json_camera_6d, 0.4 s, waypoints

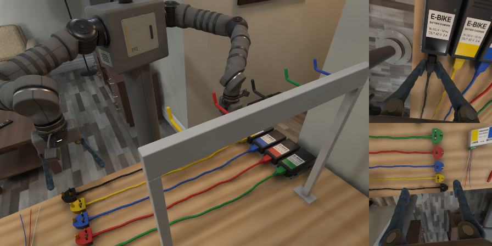R -309 142 632, 5 79 60, -84 36 -40, 124. L 193 36 979, 5 79 61, 47 52 -71, 24. Camera 659, -5 -79 -60
{"right": {"position": [-0.309, 0.142, 0.632], "rotation": [0.536, 0.490, -0.687, -0.843, 0.358, -0.402], "gripper": 0.124}, "left": {"position": [0.193, 0.036, 0.979], "rotation": [0.882, -0.322, 0.345, 0.469, 0.519, -0.714], "gripper": 0.024}}

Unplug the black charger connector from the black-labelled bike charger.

{"right": {"position": [-0.308, 0.141, 0.632], "rotation": [0.539, 0.489, -0.686, -0.841, 0.360, -0.404], "gripper": 0.124}, "left": {"position": [0.184, 0.040, 0.974], "rotation": [0.881, -0.319, 0.349, 0.471, 0.518, -0.714], "gripper": 0.000}}
